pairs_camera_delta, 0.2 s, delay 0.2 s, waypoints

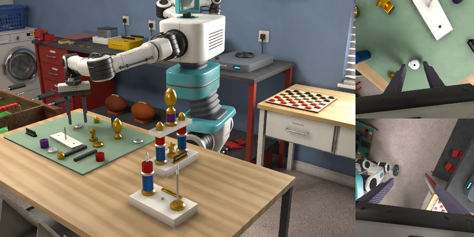R 209 -420 2269, 1 94 35, 44 -32 84, 128. L -432 8 1707, 1 94 35, -95 12 -28, 53. Base. Camera 1506, -1 -94 -35

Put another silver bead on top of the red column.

R: position x=+0 y=+0 z=+0 | L: position x=+0 y=+19 z=+5 rotation rx=-0.2 ry=+0.2 rz=+0.2 | base forward=+0 left=+0 turn_left=-0.1
